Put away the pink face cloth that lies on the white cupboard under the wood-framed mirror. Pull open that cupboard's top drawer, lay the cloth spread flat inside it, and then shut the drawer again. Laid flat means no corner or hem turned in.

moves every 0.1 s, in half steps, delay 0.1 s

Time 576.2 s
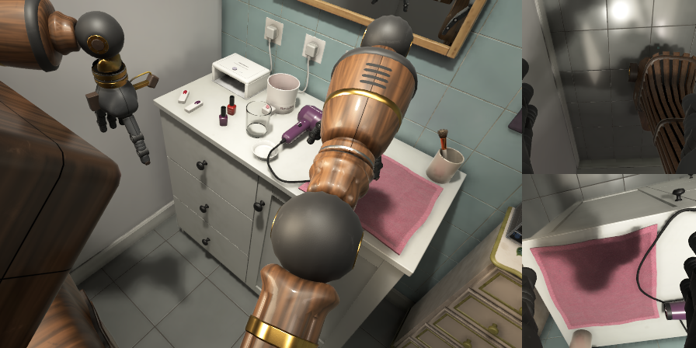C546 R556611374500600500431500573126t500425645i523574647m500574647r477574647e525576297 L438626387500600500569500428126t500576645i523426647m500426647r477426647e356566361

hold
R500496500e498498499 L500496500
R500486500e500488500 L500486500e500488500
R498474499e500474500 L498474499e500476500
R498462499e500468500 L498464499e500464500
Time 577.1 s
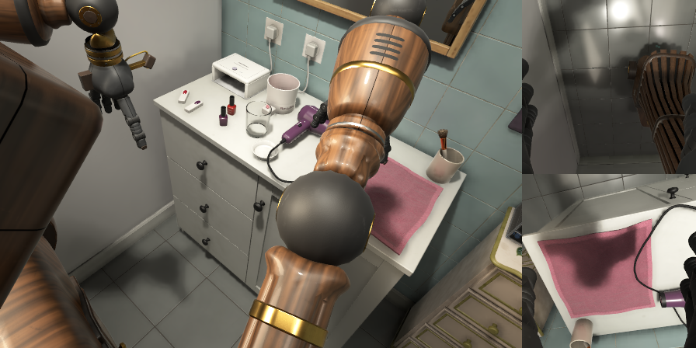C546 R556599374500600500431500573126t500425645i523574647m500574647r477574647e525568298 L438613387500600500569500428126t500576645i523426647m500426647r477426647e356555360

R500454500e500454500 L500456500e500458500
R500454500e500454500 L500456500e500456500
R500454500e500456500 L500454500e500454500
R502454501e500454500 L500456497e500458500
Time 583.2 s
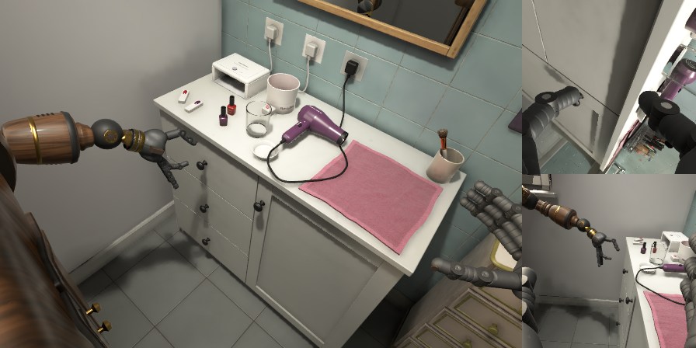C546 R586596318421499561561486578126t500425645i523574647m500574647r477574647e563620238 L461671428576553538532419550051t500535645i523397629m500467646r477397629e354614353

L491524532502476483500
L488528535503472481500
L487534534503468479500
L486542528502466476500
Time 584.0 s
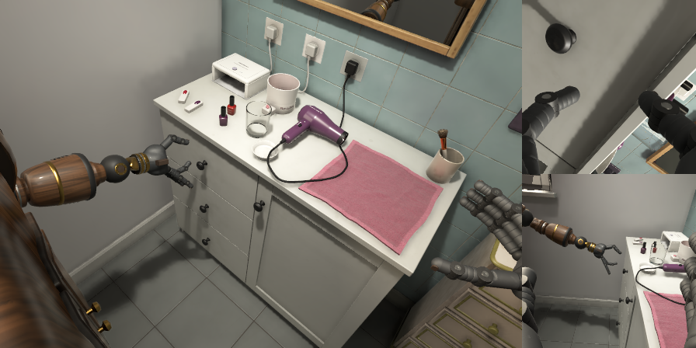C546 R586596318421499561561486578126t500425645i523574647m500574647r477574647e563620238 L457685440565530570484415551051t500535645i523397629m500467646r477397629e367635339

L500552487500472479500
L504548483500476482500
L507544480499480486500
L510534479499484489500
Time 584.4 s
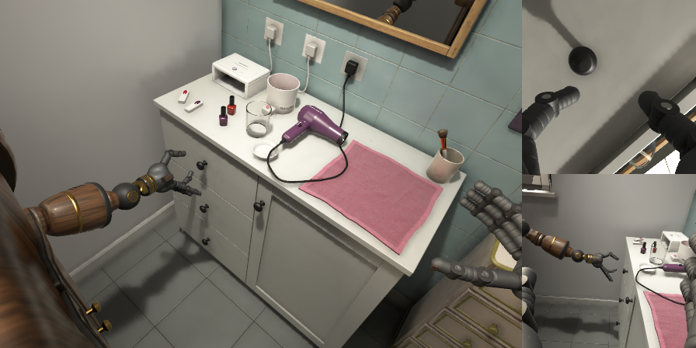C546 R586596318421499561561486578126t500425645i523574647m500574647r477574647e563620238 L456696438554520582461420545051t500535645i523397629m500467646r477397629e379645330

L509526481499488492500
L507518485501490493500
L504510493
L503504497498498499500
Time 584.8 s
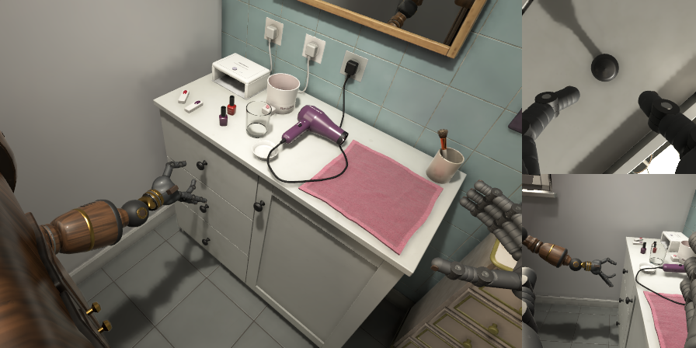C546 R586596318421499561561486578126t500425645i523574647m500574647r477574647e563620238 L458702435546517587451423541051t500535645i523397629m500467646r477397629e386649325

L500500500
hold
hold
hold
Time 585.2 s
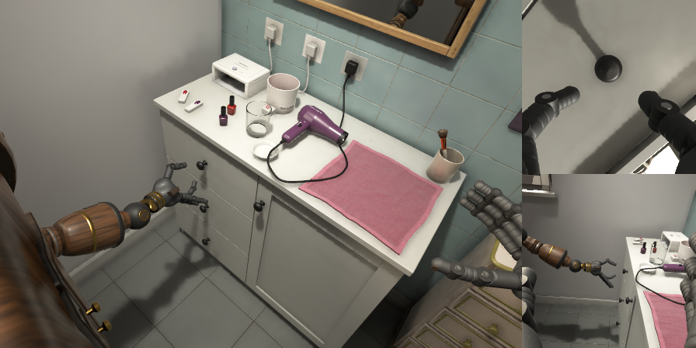C546 R586596318421499561561486578126t500425645i523574647m500574647r477574647e563620238 L458702434546517587450423541051t500535645i523397629m500467646r477397629e387649324

L511504520t500496500m500504500
L524508542m500506499
L531510553t500485497i500503502m500522494r500503502
L529512552500500500500t500497500i500501500m500505500r500501500
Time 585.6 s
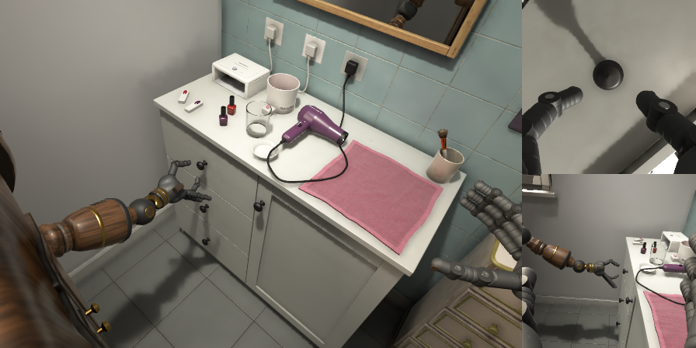C546 R586596318421499561561486578126t500425645i523574647m500574647r477574647e563620238 L462703440546517587450423541044t500533645i523398629m500471646r477398629e391650328

L524510542t500486497i500502501m500518495r500502501
L518506528t500504501i500497498m500490503r500497498
L510500516t500505502m500490503
L503500508t500506502m500488503
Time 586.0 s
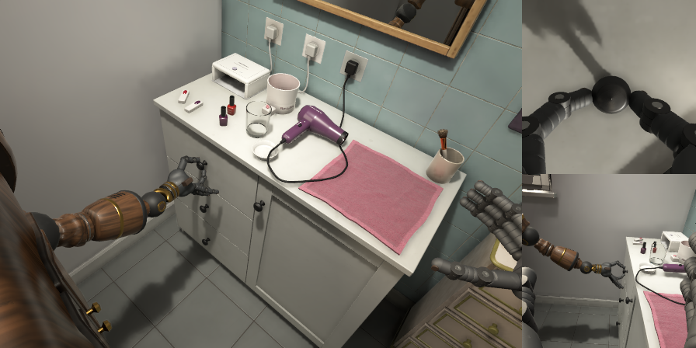C546 R586596317421499561561486578126t500425645i523574647m500574647r477574647e563620238 L466705448546516587450423540033t500527644i523398629m500477645r477398629e401649336

Lt500504501m500495501
Lt500501500m500499500
Lm500501500
hold
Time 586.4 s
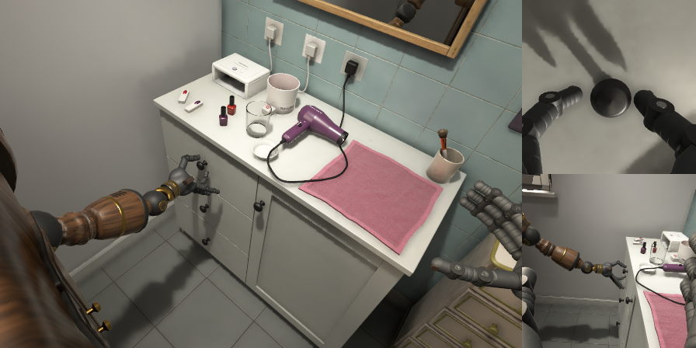C546 R586596318421499561561486578126t500425645i523574647m500574647r477574647e563620238 L467705449546517587450423541044t500531645i523397629m500469647r477397629e402649337

hold
L498500499
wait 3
Lt500495500m500506500
hold
Lt500495500m500506500
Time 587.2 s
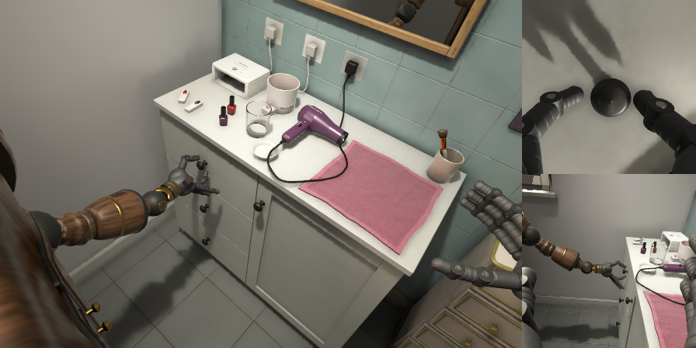C546 R586596318421499561561486578126t500425645i523574647m500574647r477574647e563620238 L466705449546517587450423541042t500530645i523397629m500471647r477397629e402649336

Lt500495500m500506500
Lt500499500m500506500
Lm500506500
Lt500487496i500502502m500519493r500502502
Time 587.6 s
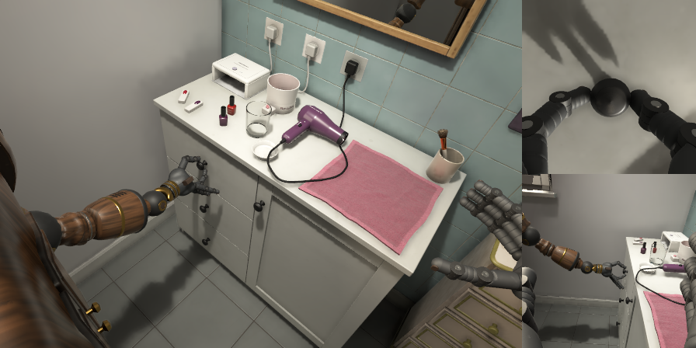C546 R586596318421499561561486578126t500425645i523574647m500574647r477574647e563620238 L466705449546517587450423541031t500527645i523397629m500478648r477397629e402649336

Lt500474489i500505504m500536481r500505504
Lt500464482i500507506m500547468r500507506
Lt500466483i500506505m500546470r500506505
Lt500466483i500506505m500546469r500506505
Li500506505r500506505
